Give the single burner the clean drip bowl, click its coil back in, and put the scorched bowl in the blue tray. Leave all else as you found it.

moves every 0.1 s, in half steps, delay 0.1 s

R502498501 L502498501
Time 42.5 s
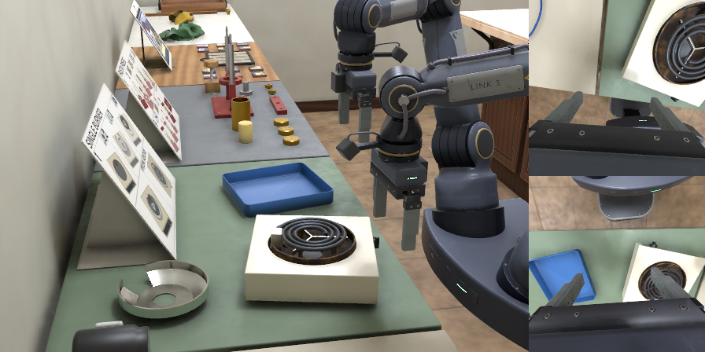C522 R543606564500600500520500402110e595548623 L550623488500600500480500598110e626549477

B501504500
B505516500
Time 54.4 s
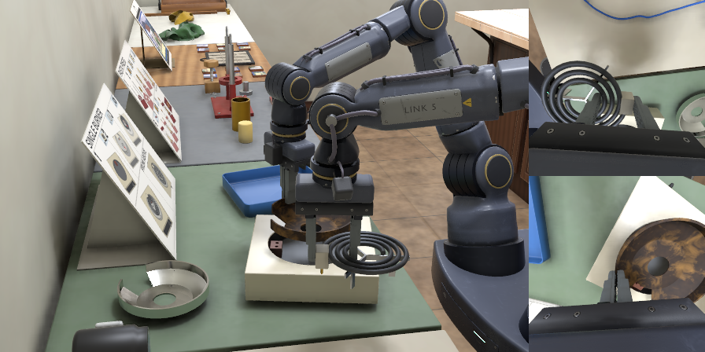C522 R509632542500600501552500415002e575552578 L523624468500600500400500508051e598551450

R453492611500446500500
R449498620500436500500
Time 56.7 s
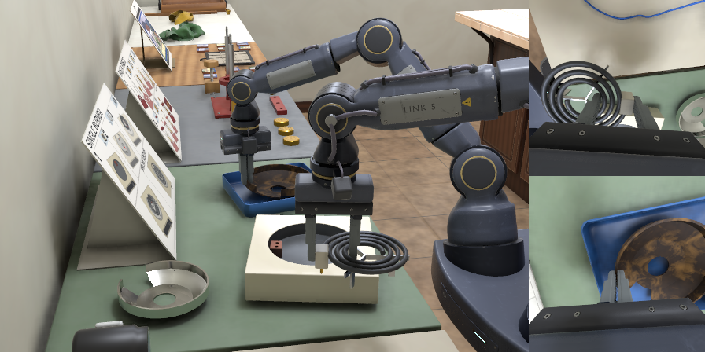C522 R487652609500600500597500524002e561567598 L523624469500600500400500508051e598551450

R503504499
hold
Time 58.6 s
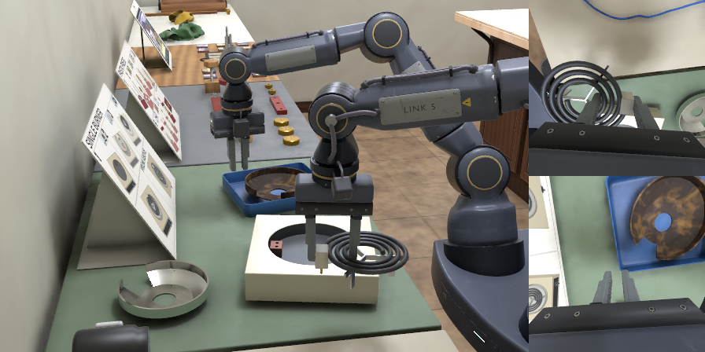C522 R483634584500600500596500527016e561563591 L523624469500600499400500508051e598551450

R481498364500496500500
R480498361498496499500
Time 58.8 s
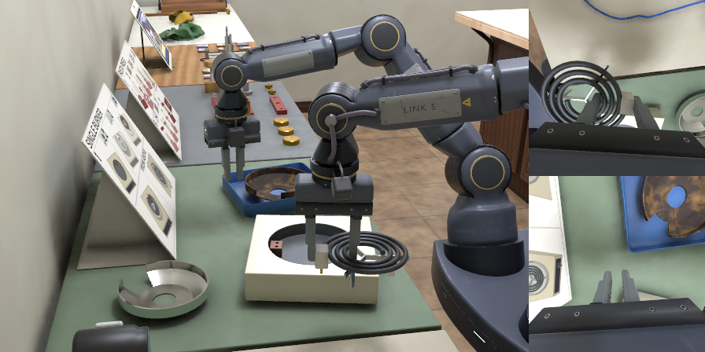C522 R481634570500600501596500529016e558564586 L523624469500600499400500508051e598551450

R481498366498496499503
R481500364499494502500
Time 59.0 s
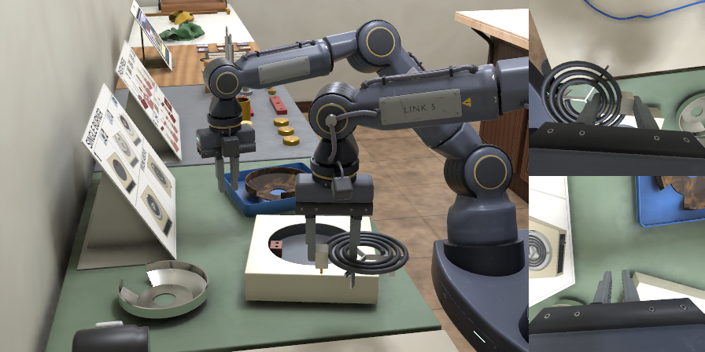C522 R478634556501600500595499530016e554566580 L523624468500600500400500508051e598551450

R480498361499494502500
R480498361
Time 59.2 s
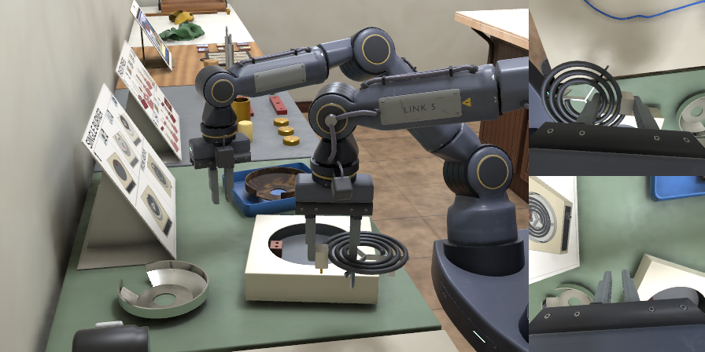C522 R476634542500600500595500532016e550568573 L523624469500600499400500508051e598551450

R480502363500496500503
R480508368500494500500
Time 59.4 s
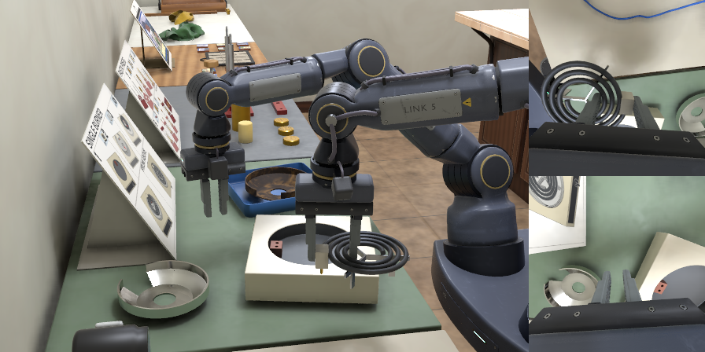C522 R474634528500600500594500533019e545572564 L523624468500600500400500508051e598551450

R484526389
R491552424
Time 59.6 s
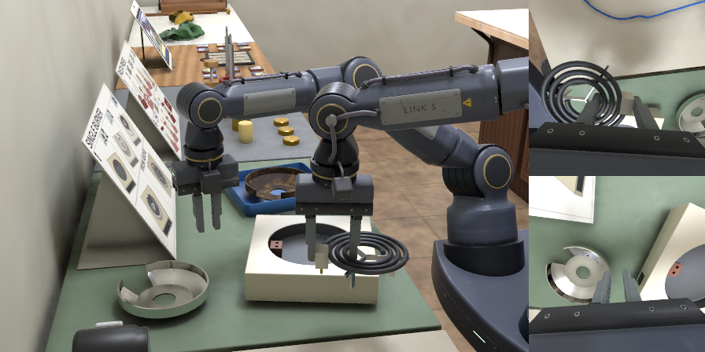C522 R471635514500600500594499535019e541578554 L523624468500600500400500508051e598551450

R497566462
R498560488499498502500
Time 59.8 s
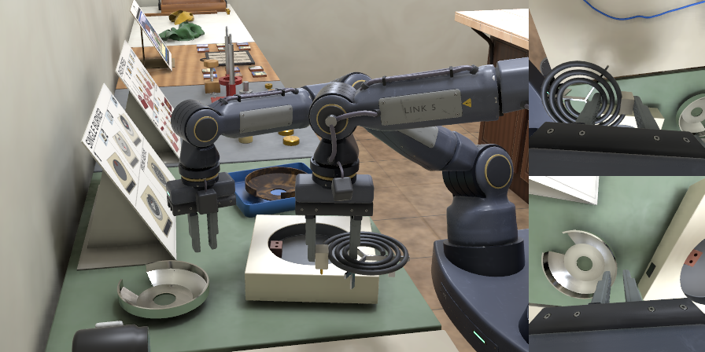C522 R470642507501600500594499535019e539584547 L523624468500600500400500508051e598551450

R500540500
R501518503
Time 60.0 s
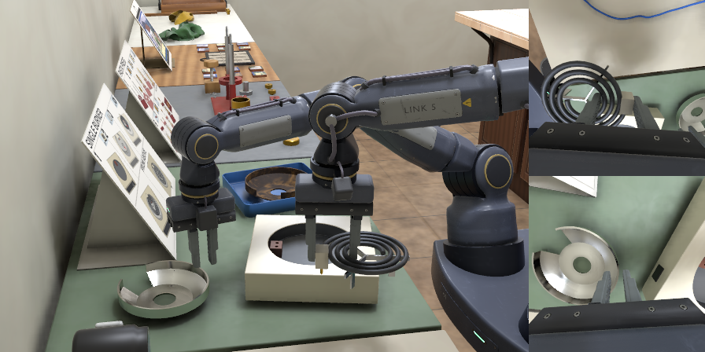C522 R470647506500600500593500536019e538586546 L523624468500600500400500508051e598551450

hold
hold
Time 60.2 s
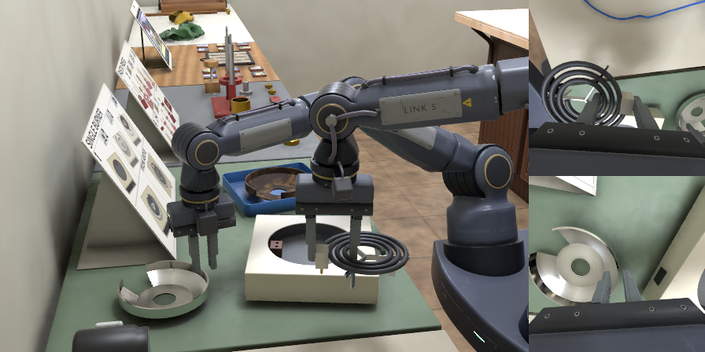C522 R470649507500600500593500536019e538586547 L523624468500600500400500508051e598551450

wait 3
R503498503
hold
hold
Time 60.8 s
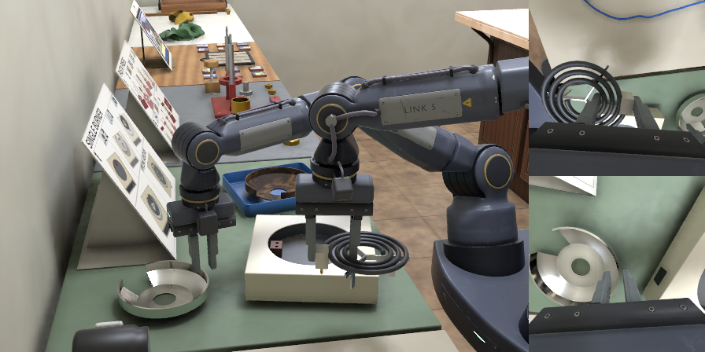C522 R470649507500600500593500536019e538586547 L523624468500600500400500508051e598551450

hold
R502512501
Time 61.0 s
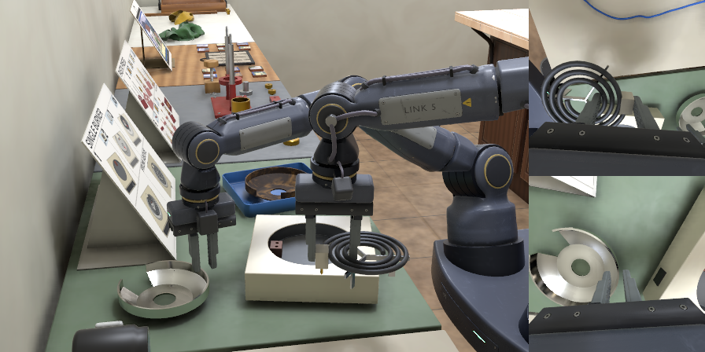C522 R470649507500600500593500536019e538585547 L523624468500600500400500508051e598551450

R502524501
R501528503
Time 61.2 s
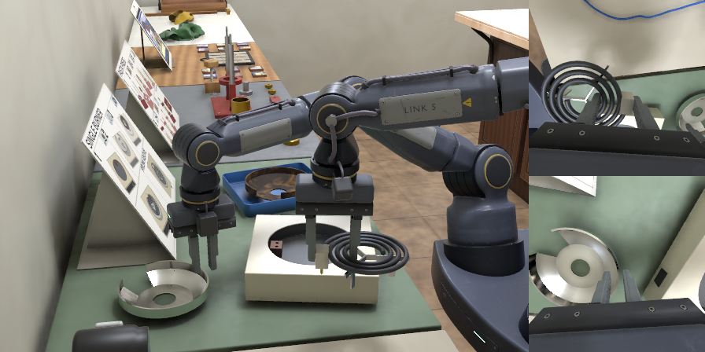C522 R470651507500600500593500536019e538586547 L523624468500600500400500508051e598551450

R502522501
R502512501
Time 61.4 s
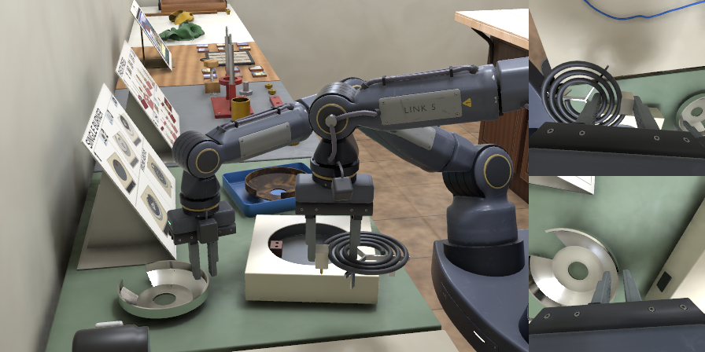C522 R470654507500600500593500536019e537586547 L523624468500600500400500508051e598551450

hold
hold
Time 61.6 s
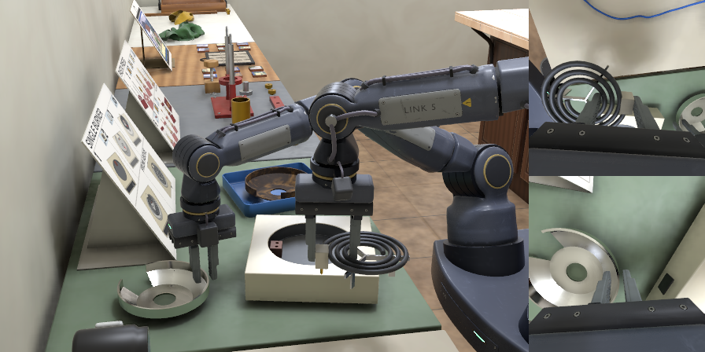C522 R470655507500600500593500536019e537587547 L523624468500600500400500508051e598551450

R502498501500500500481
hold
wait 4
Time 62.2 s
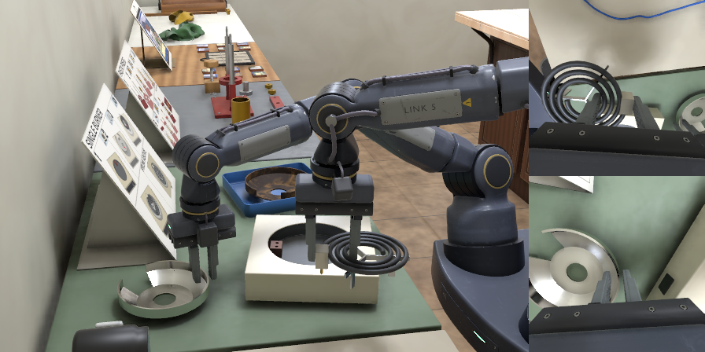C522 R470655507500600500593500536019e537587547 L523624468500600500400500508051e598551450

hold
hold
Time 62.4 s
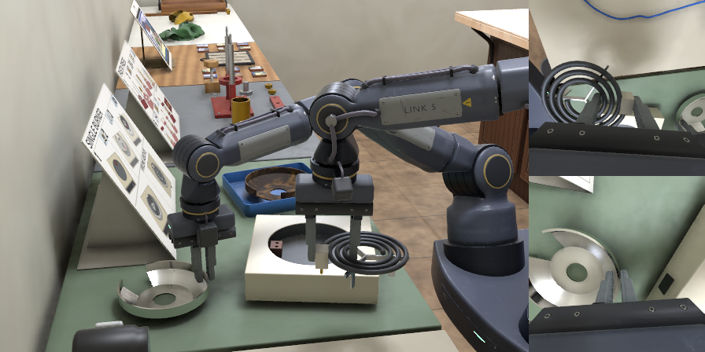C522 R470655507500600500593500536004e537587547 L523624468500600500400500508051e598551450

hold
hold
R504478502
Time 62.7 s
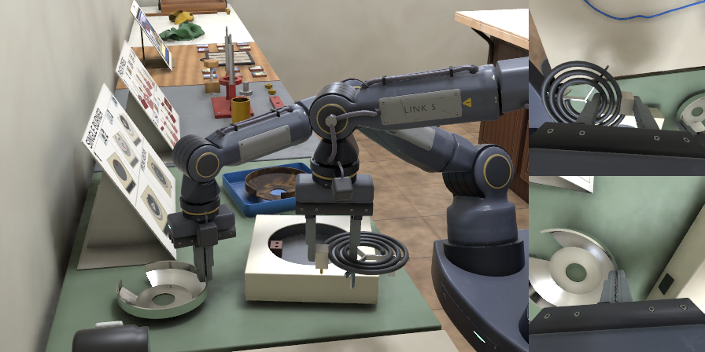C522 R470655507500600500593500536002e537587547 L523624468500600500400500508051e598551450

R504458502
R504448502
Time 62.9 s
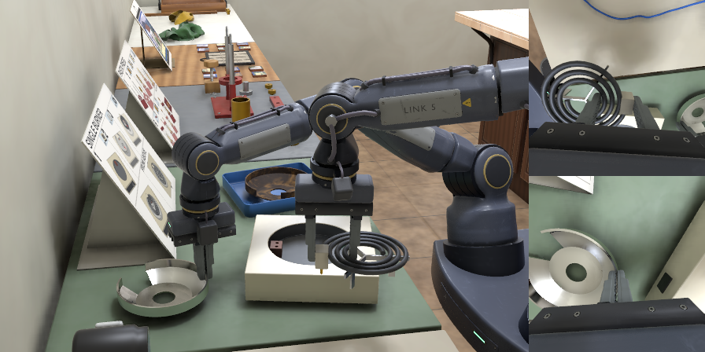C522 R470653507500600500593500536002e537587547 L523624468500600500400500508051e598551450

R509450504
R520440509500496500500
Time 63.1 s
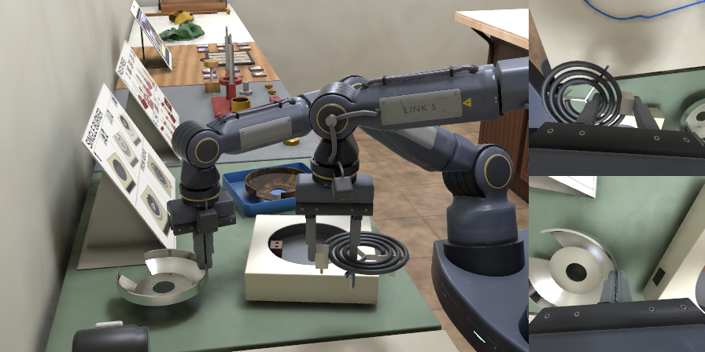C522 R470648507500600500593500536002e538585547 L523624468500600500400500508051e598551450

R532426516500492500500
R553426529500486500500
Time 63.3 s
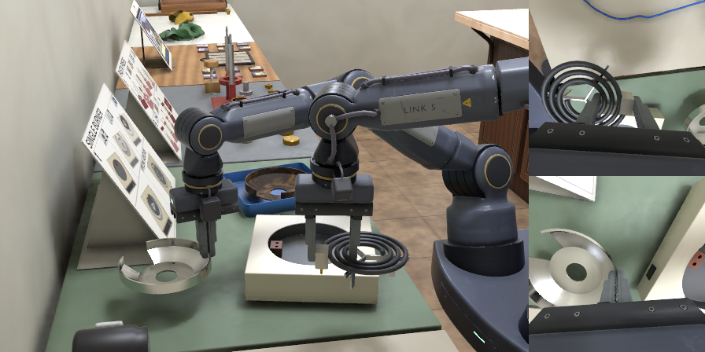C522 R472641508500600500593500538002e539583548 L523624468500600500400500508051e598551450

R574436542500480500500
R596458551498474499500
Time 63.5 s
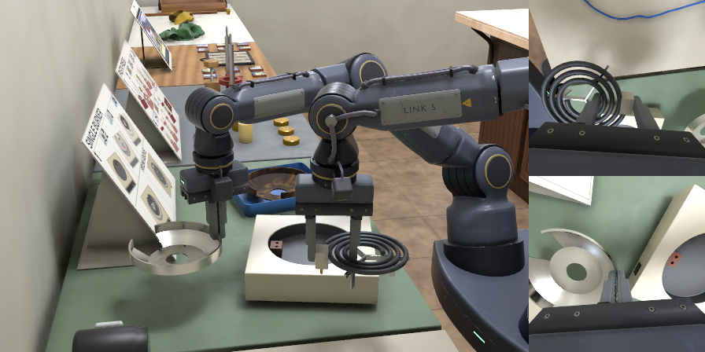C522 R478634511500600500590500543002e543576552 L523624468500600500400500508051e598551450

R609478555498472499500
R619494559500470500500
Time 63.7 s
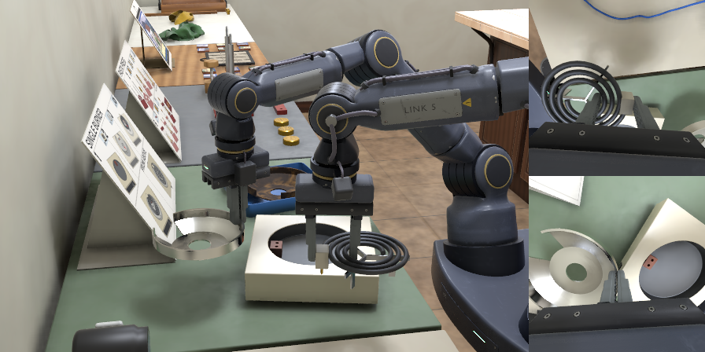C522 R488630517500600500586500551002e550567560 L523624468500600500400500508051e598551450

R619498557500468500500
R617498556500470500500
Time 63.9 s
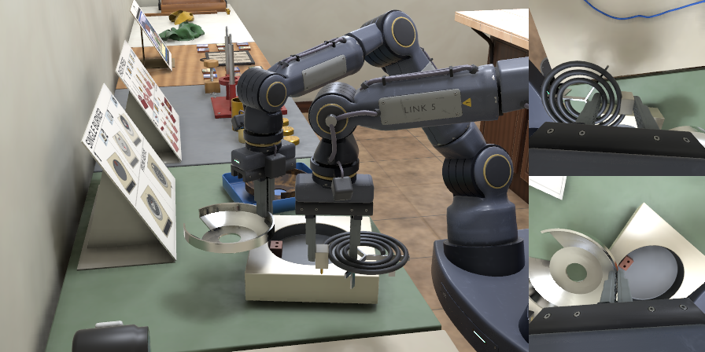C522 R501630523500600500580500560002e559560569 L523624468500600500400500508051e598551450

R618498554501470498500
R611502551501472498500
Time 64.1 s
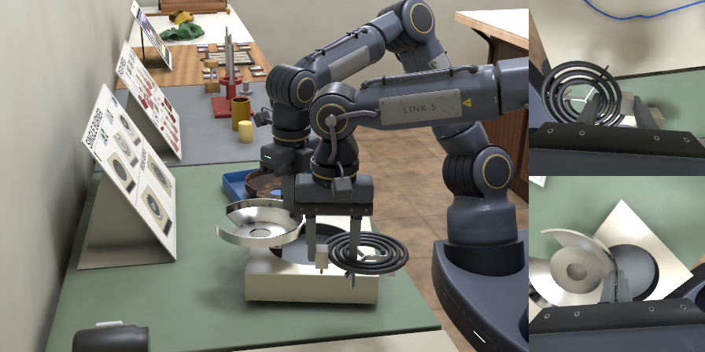C522 R513630528499600500573501569002e569554576 L523624468500600500400500508051e598551450

R601508545500476500500
R570516530500486500500
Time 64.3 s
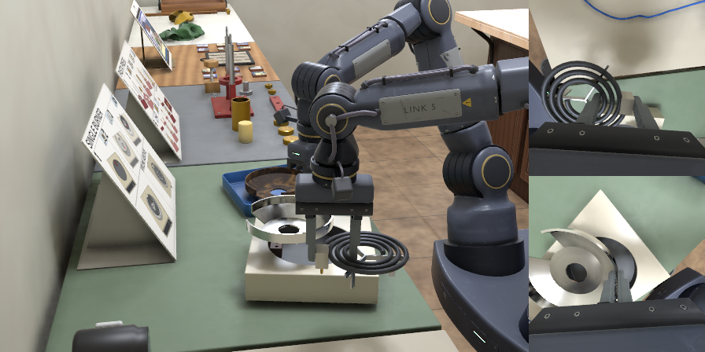C522 R524631533500600500565500576002e579551582 L523624468500600500400500508051e598551450

R543524516
R517516505
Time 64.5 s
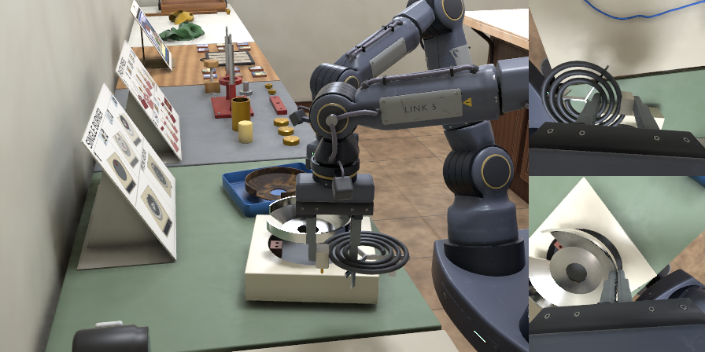C522 R530633536500600500562500578002e585550586 L523624469500600500400500508051e598551450

hold
R503498499
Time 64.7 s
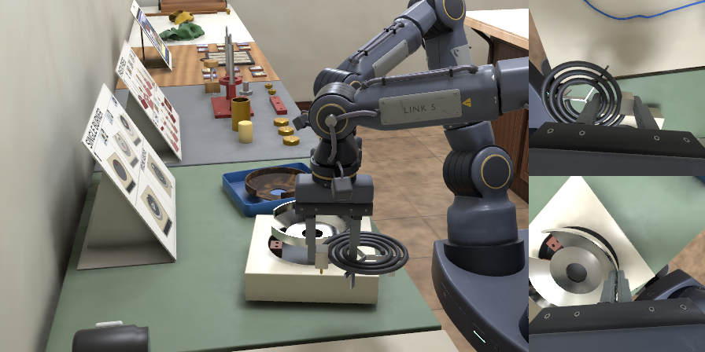C522 R532634537500600500562500578002e586550586 L523624468500600500400500508051e598551450

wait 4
R501500498
hold
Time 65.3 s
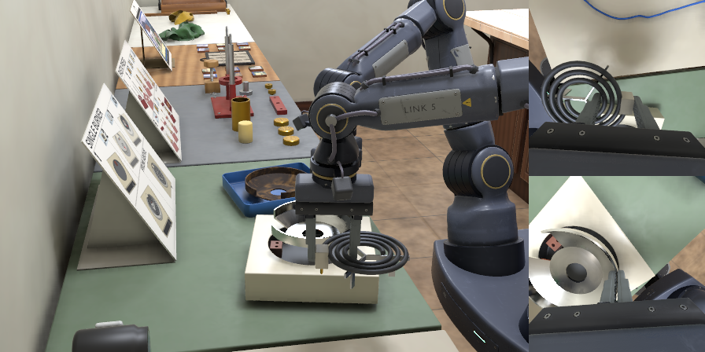C522 R532634536500600500562500578002e586550586 L523624468500600500400500508051e598551450

hold
hold
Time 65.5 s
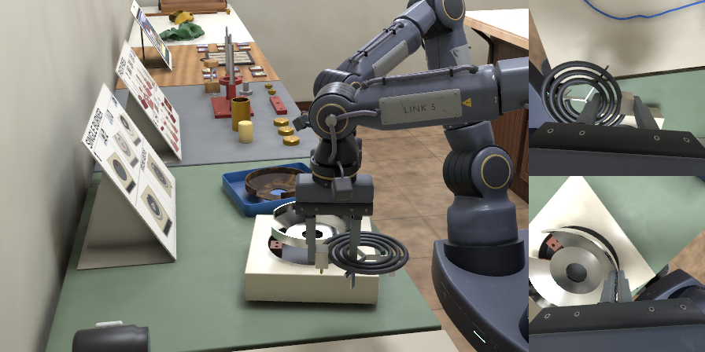C522 R532635536500600500562500578002e586550586 L523624468500600500400500508051e598551450

R502516501
R501534503
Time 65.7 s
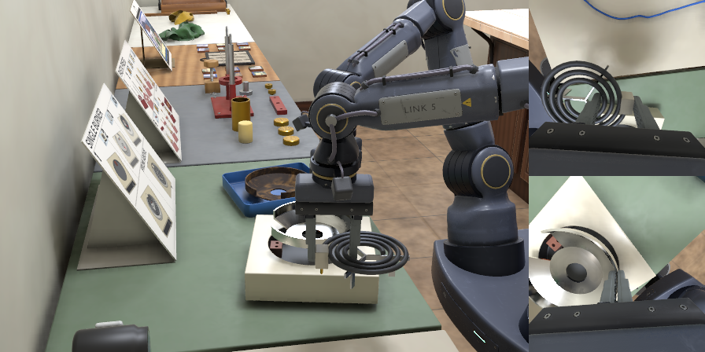C522 R532635536500600500562500578002e586550586 L523624468500600500400500508051e598551450

R501540503
R502534501
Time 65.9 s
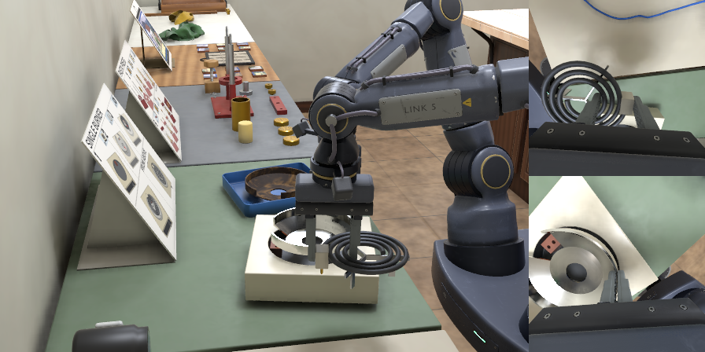C522 R531639536500600500562500578002e585550586 L523624468500600500400500508051e598551450

R502528501
R502520501
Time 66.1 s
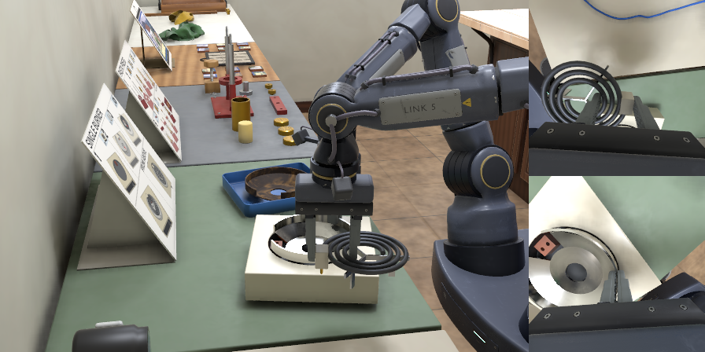C522 R531643536500600500562500578002e583550585 L523624468500600500400500508051e598551450

R502510501
hold
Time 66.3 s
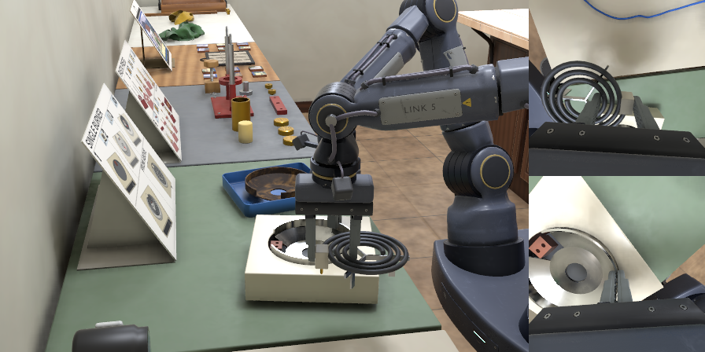C522 R531645537500600500562500578002e582551585 L523624468500600500400500508051e598551450

hold
R503500499500500500516
hold
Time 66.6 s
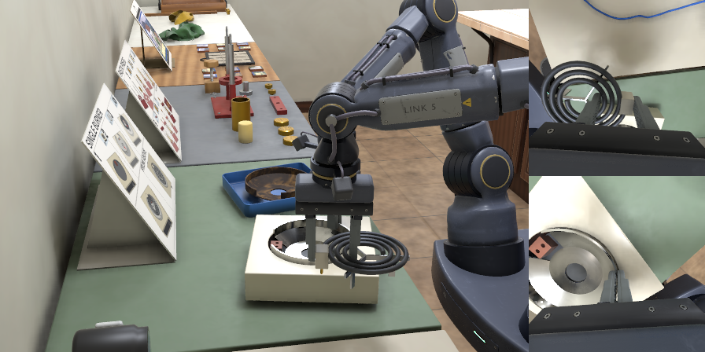C522 R531645537500600500562500578002e582551585 L523624468500600500400500508051e598551450

hold
hold
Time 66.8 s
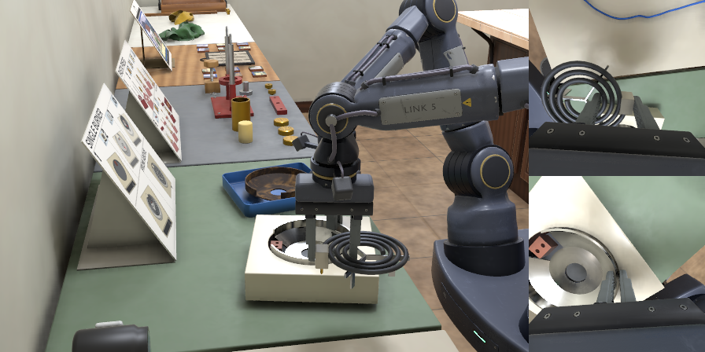C522 R531645536500600500562500578016e582551585 L523624468500600500400500508051e598551450

R502496501
R502480501
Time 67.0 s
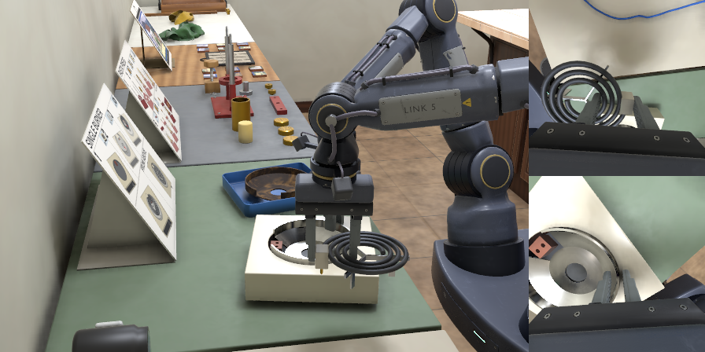C522 R531645536500600500562500578018e582551585 L523624468500600500400500508051e598551450

R502460501500500500540
R504440502500500500540
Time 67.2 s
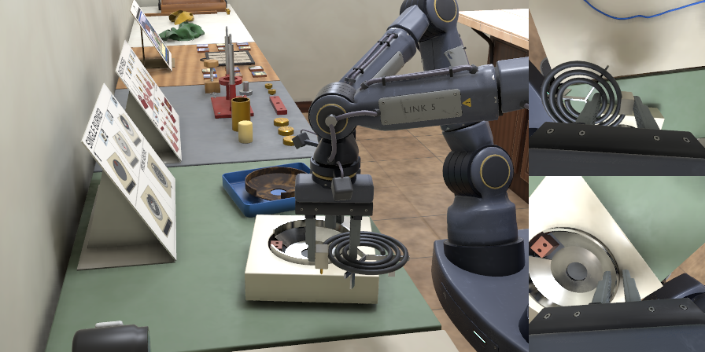C522 R531643537500600500562500578025e583551585 L523624468500600500400500508051e598551450

R508432508500500500540 L501498503
R520438530500500500540 L495498522
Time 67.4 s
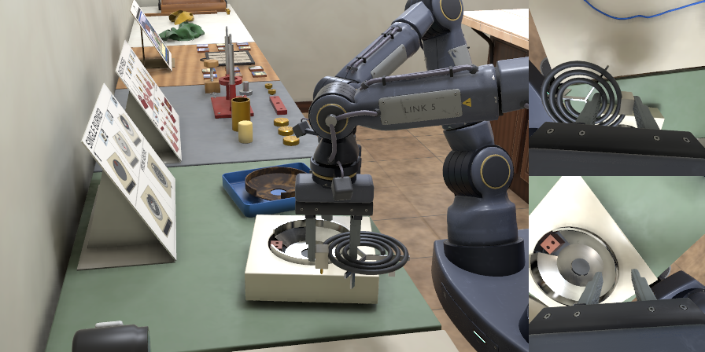C522 R532636537500600500562500578054e585550586 L523624468500600500400500508051e598551450

R537454557500500500540 L489496547
R553476581500500500535 L480496578
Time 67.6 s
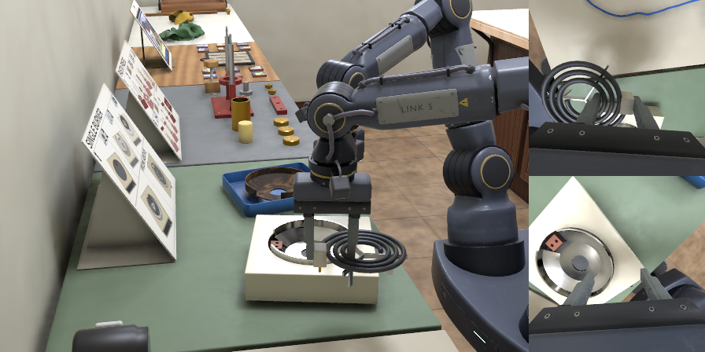C522 R534630540500600500562500578082e590549588 L522624471500600500400500508051e597551451

R561490593 L472498603
R561498593 L465498620
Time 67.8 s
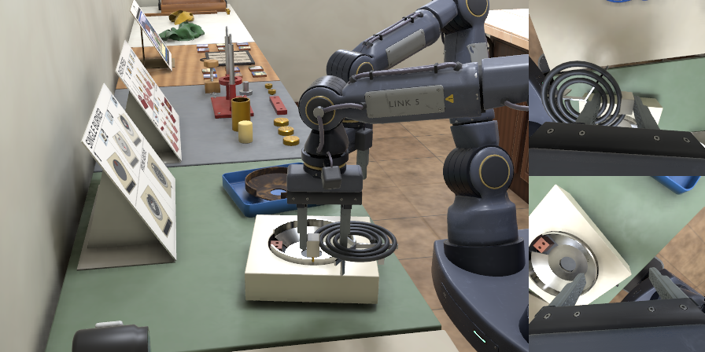C522 R540628549500600500562500578110e599549591 L520624480500600499400500508051e594552454

R555498582 L462498625
R542498561 L462498625502500501500
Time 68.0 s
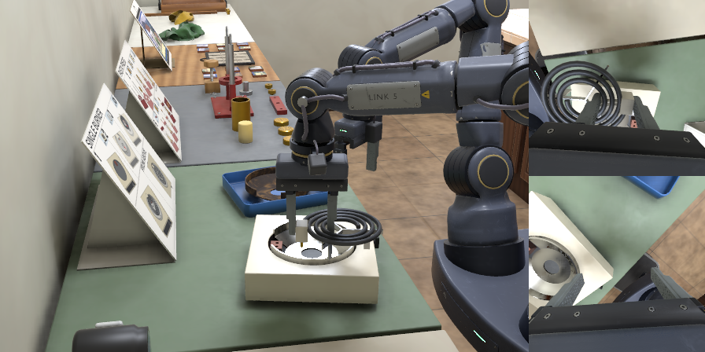C522 R546628559500600499562501578110e611549594 L516624493500600499400500508051e589554461

R529500540 L464502622
R516500518 L468518606
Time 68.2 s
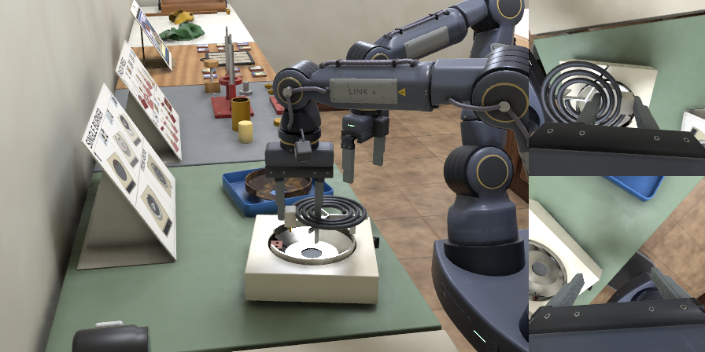C522 R550628565500600499562501578110e619550595 L512624506500600500400500508051e583558469

L476536588
R503498499 L487544551
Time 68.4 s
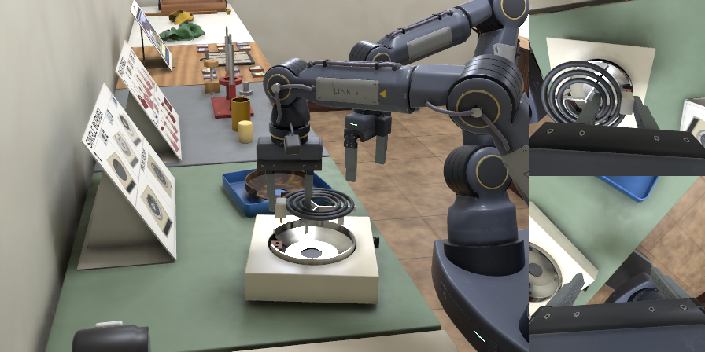C522 R551628566500600500562500578110e621551595 L508626517500600500400500508051e577562477

L496540520
L502524501
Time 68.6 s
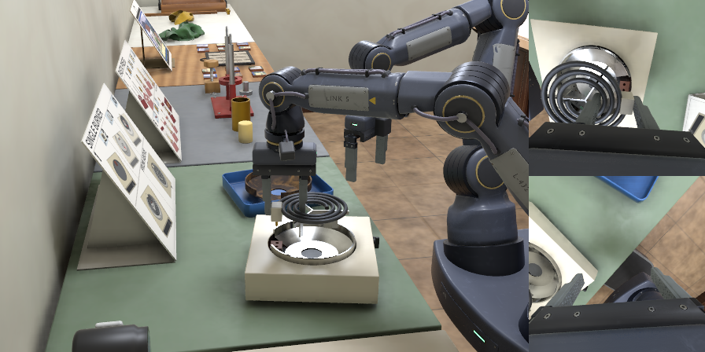C522 R551628566500600500562500578110e621551595 L507631522500600500400500508051e575566482

hold
hold
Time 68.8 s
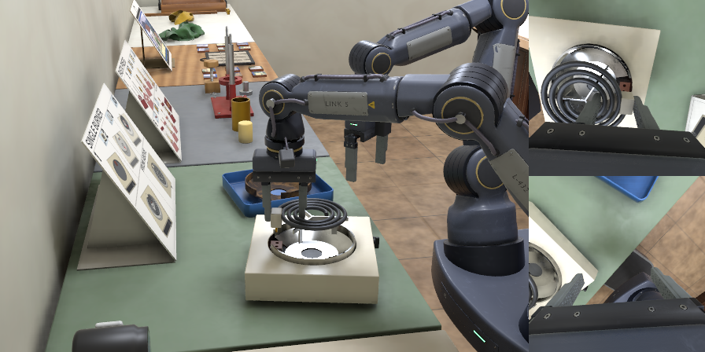C522 R551628566500600500562500578110e621551595 L507634522500600500400500508051e574566482

hold
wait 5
L502512496
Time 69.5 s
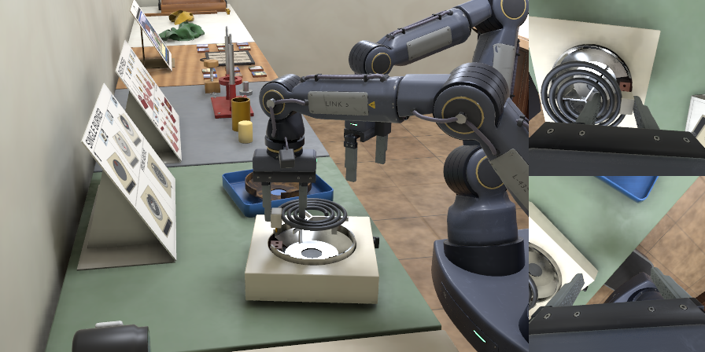C522 R551628566500600500562500578110e621551595 L507634522500600500400500508051e574566482

L502526494
L502530494
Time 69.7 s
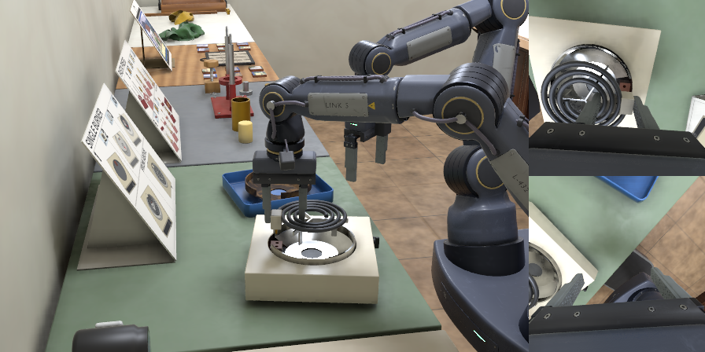C522 R551628566500600500562500578110e621551595 L507635522500600500400500508051e574566482

L503522499
L503516499
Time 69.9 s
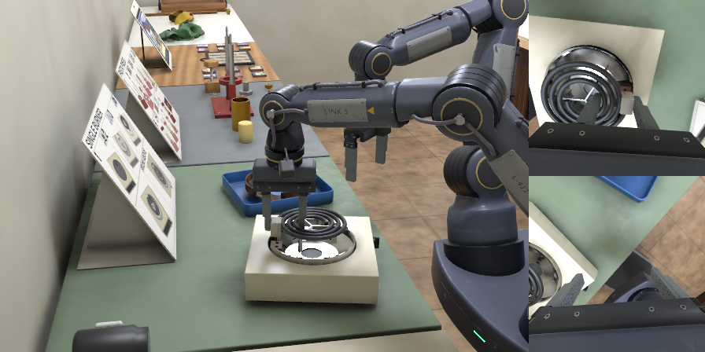C522 R551628566500600500562500578110e621551595 L507639521500600500400500508051e574567482

L503514499
L503512497
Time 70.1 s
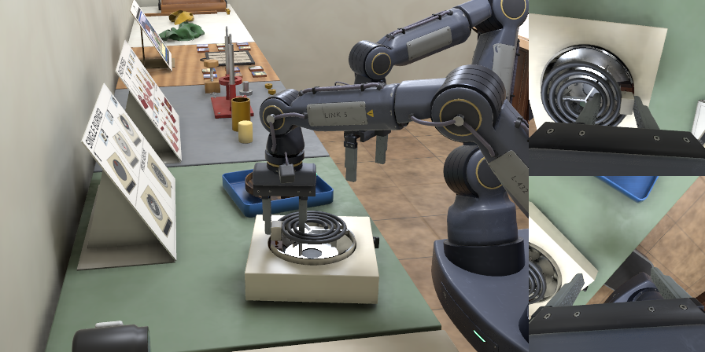C522 R551628566500600500562500578110e621551595 L507640522500600500400500508051e573567482

L503510497
hold
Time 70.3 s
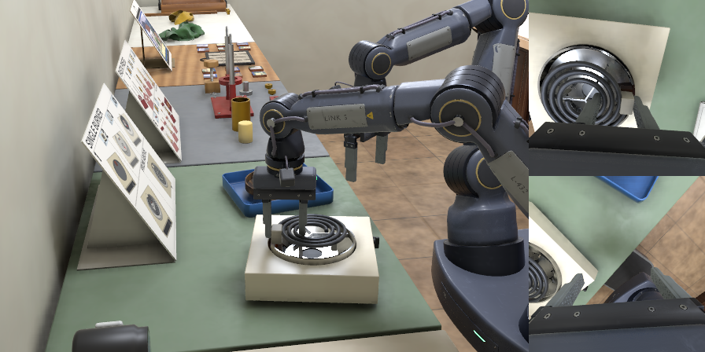C522 R551628566500600500562500578110e621551595 L507642521500600500400500508051e573567482

hold
hold
